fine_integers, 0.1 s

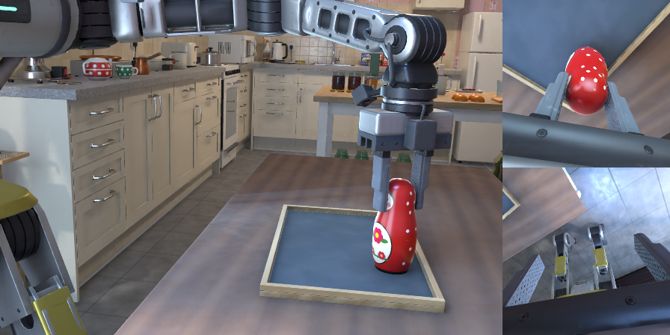R 386 -114 1148, 0 0 -100, 0 -100 0, 110. L 559 266 906, 0 0 -100, 69 72 0, 43. Base. Camera 714 -420 1104, -47 85 -23, 87 49 3
38617,-11353,114821,-31410,-5,0,11000,55883,26639,90560,11753,29130,49,4339,0,0,0

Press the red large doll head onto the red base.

38669,-11337,114842,-31412,-4,6,11000,55882,26641,90862,11755,29123,25,3362,-4,3,0
